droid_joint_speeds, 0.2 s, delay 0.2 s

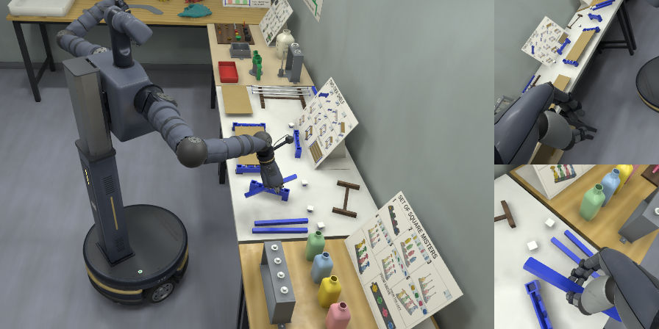R joints 64 108 -79 112 -108 67 -54, 361 -580 150, 39 29 -87, -24 -88 -40, 10, tips 15 33 124, 23 58 126, 7 58 125, -10 42 56, -22 42 51. L joints 113 102 -84 102 -56 98 126, 330 470 338, 1 0 -100, -42 91 0, 15, tips 15 -32 125, 24 -62 125, 6 -62 125, -10 -40 66, -21 -40 59. Torso joints 651. Base. Camera -547 -1384 1222, 53 57 -63, 77 -63 8

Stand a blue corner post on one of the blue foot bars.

[0.15, 0.25, -0.18, 0.13, 0.24, -0.75, -0.27, 1.00, 0.000, 0.000, 0.000, 0.000, 0.000, 0.000, 0.000, 0.000, 0.000, 0.000, 0.000, 0.000, 0.000, 0.000, 0.000, 0.00, 0.00, 0.00, -0.01, 0.00, 0.01, 0.00, 0.85, 0.000, 0.000, 0.000, 0.000, 0.000, 0.000, 0.000, 0.000, 0.000, 0.000, 0.000, 0.000, 0.000, 0.000, 0.000, -0.002, 0.000, 0.000, 0.00]
